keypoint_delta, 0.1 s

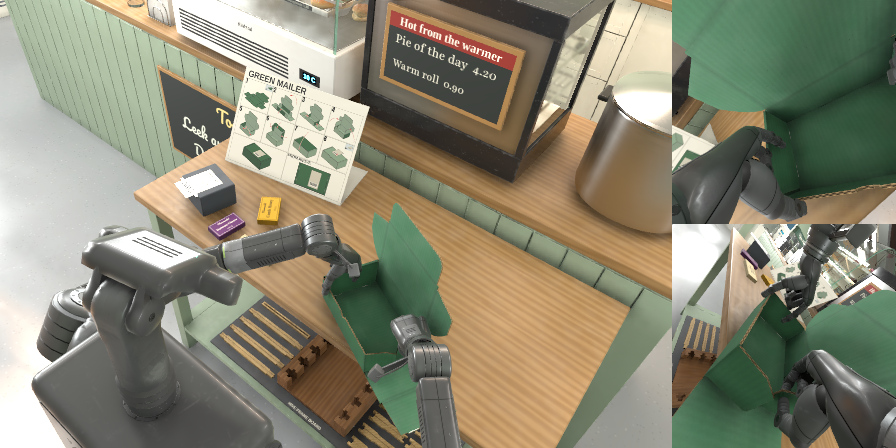R 203 1053 698, 16 95 27, -29 -22 93, 0, tips 16 34 107, 20 48 108, 7 46 62, -10 43 56, -22 42 50. L 55 1030 855, -18 98 -6, -74 -17 -65, 52, tips 17 -3 125, 22 -97 126, 6 -44 66, -9 -38 58, -21 -40 55. Base. Camera 1896, 3 70 72, 100 -5 0

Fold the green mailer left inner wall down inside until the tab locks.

R500500501501501496499499504t504514489i504483485m500499500r500500500l500500500 L498517505493493489488502491t501497500i496496499m500499501r500500501l500500500
